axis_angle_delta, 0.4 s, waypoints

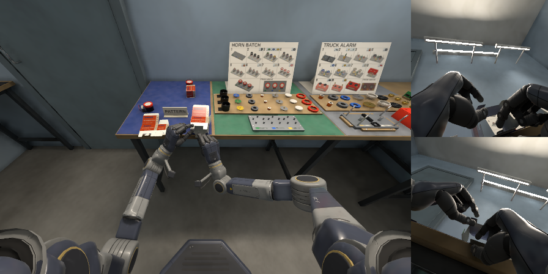R 561 31 2, 89 45 -1, 1 0 100, 4, tips 15 33 124, 16 60 125, 6 44 68, -10 41 60, -21 40 56. L 560 62 56, 65 -76 0, 0 -1 -100, 4, tips 15 -33 124, 15 -61 125, 7 -44 68, -10 -41 60, -22 -40 54. Base. Head 0 46. Camera 114 0 463, 70 0 -72, 0 -100 0

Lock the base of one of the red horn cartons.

right position: -0.9 0.0 0.0; gripper: 0.6; thumb: 0.0 -0.1 0.0; index: 0.0 0.1 0.0; middle: 0.0 0.0 0.4; ring: 0.0 -0.1 0.4; little: 0.1 -0.1 0.2
left position: -1.5 0.1 0.0; rotation: 0.44 0.04 -0.90 1.1; gripper: 0.5; thumb: 0.0 0.0 0.0; index: 0.0 0.0 0.0; middle: 0.0 0.1 0.4; ring: 0.0 0.0 0.4; little: 0.0 0.0 0.3
base: 0.0 0.0 0.0
head: 0.2 0.0
